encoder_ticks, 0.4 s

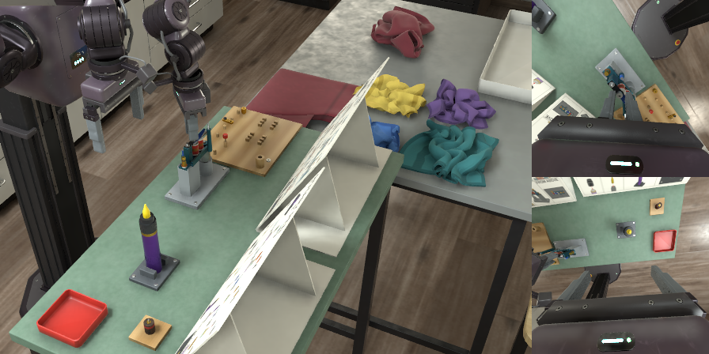R joints 164 36 -146 101 -84 51 128, 441 -289 328, 0 0 -100, 0 -100 0, 110. L joints 123 3 -110 93 -70 32 46, 438 -46 165, 0 1 -100, -72 69 1, 17. Torso joints 751. Base. Camera 1134 -1083 1047, -34 69 -63, 90 44 0
3909,2455,392,3192,1087,2631,3509,110,3451,2081,795,3107,1248,2415,2571,17,751,0,0,2048

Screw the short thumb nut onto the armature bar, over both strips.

3909,2456,393,3193,1088,2630,3510,110,3445,2083,798,3108,1244,2409,3127,17,752,0,0,2048
